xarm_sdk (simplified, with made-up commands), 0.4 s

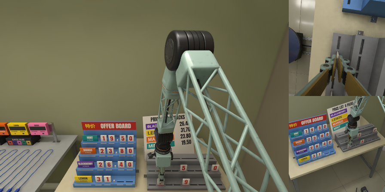R 681 104 70, 0 0 -100, 100 0 0, 5. Base. Camera 73 210 857, 94 0 -34, 0 -100 0
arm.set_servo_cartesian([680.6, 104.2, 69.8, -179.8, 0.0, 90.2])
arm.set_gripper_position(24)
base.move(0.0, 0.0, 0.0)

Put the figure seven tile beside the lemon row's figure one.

arm.set_servo_cartesian([680.6, 104.2, 76.7, -179.8, 0.0, 90.2])
arm.set_gripper_position(0)
base.move(-0.1, 0.0, 0.0)
